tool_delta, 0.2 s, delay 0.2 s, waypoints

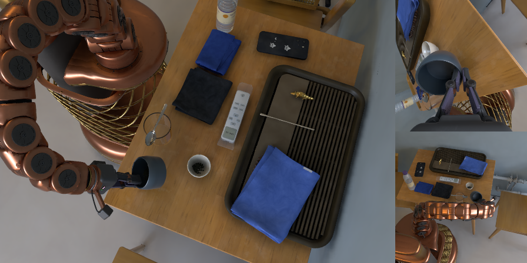R -182 936 179, 64 77 10, -67 61 -42, 5. Camera 999, -1 94 33, 100 1 0

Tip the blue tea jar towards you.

R498497495466491498495
